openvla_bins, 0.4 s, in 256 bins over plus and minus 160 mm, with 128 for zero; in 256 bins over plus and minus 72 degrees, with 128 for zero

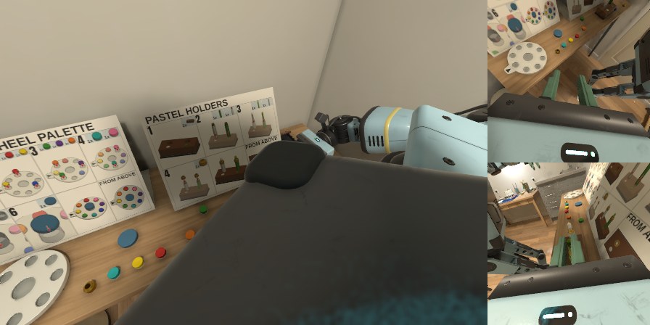R 133 0 572, -85 50 -15, -47 -63 62, 10. L -448 297 127, 39 -4 92, 87 34 -36, 34. Base. Head -54 46. Camera 547, 0 -70 -72

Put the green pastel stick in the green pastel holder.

128 132 133 128 128 128 0 128 128 128 128 128 128 78 128 128 128 128 128
